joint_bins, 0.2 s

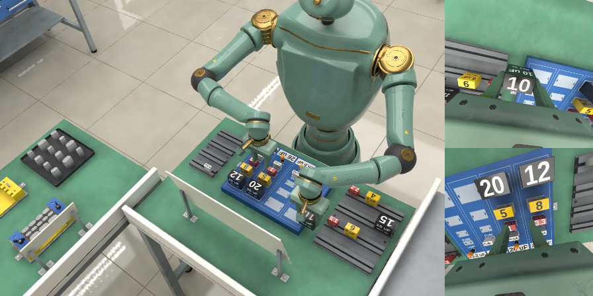R joints 87 21 -86 101 116 -112 119, 455 -47 105, 0 0 -100, -5 -100 0, 40. L joints 73 30 -61 81 110 -126 85, 561 197 91, -1 0 -100, -6 -100 0, 56. Torso joints 292. Base. Camera 1229 506 1333, -47 -44 -76, -57 81 -12

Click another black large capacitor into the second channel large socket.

121 153 136 127 125 127 102 94 132 110 120 125 127 128 145 107 129 128 128 128
